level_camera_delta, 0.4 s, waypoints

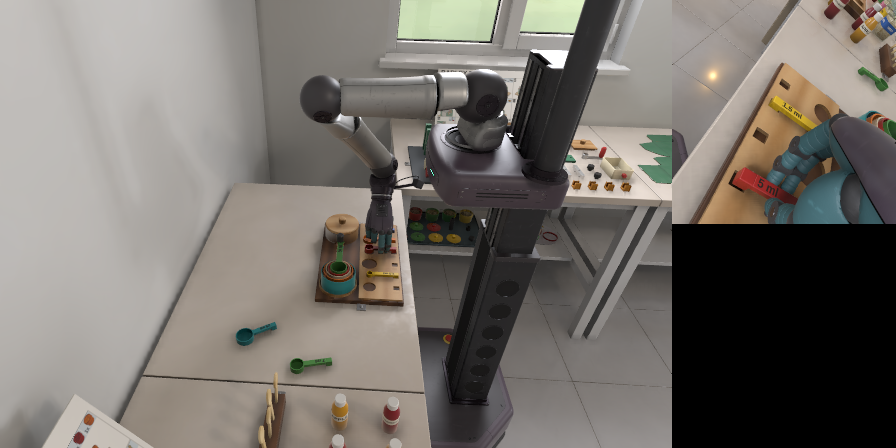R 150 805 992, 0 100 0, -8 0 -100, 8, tips 15 35 124, 23 58 125, 7 58 125, -10 43 56, -22 42 51. Base. Camera 845, 1 59 81, 100 -2 0

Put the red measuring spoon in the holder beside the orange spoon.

R500503500500500500505t500496500i500503500m500503500r500500500l500500500 B500500500
